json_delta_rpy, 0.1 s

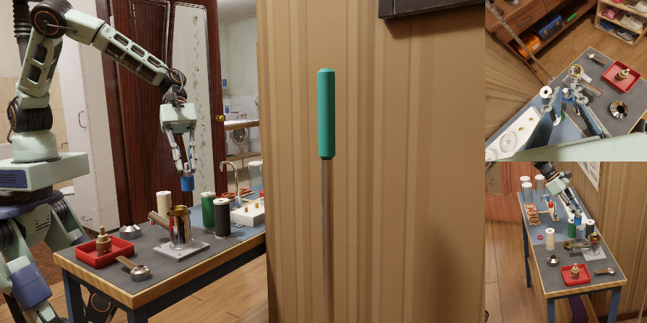R 609 -91 195, 34 -52 -78, -83 -55 1, 20. Camera 1028 -974 365, -28 94 -17, 96 28 -5

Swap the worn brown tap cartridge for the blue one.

{"arm": {"position": {"x": 3.9, "y": -21.5, "z": 3.5}, "rotation": {"roll": -0.3, "pitch": -0.1, "yaw": -2.4}, "grip": 0.07}}
